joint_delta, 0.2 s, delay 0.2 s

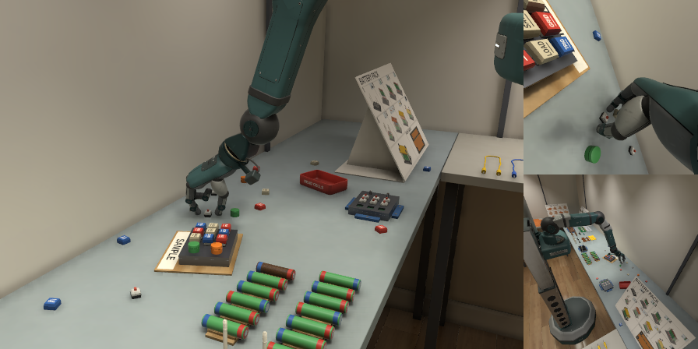R joints 2 82 80 -23 -29, 673 -28 16, 12 -30 -95, 93 36 0, 17, tips 15 25 125, 15 69 126, 7 43 74. Torso joints 848. Base. Camera 163 833 426, 39 -87 -31, -91 -41 1

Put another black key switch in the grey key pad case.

R500500501499500488t500507500i501492500m500500499 B500500500
